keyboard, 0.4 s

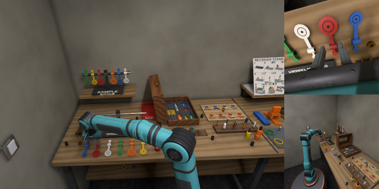R -342 868 842, -1 98 17, -100 0 -3, 32. Base. Camera 939, -2 52 86, 100 4 0

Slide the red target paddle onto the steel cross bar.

> f22 w2
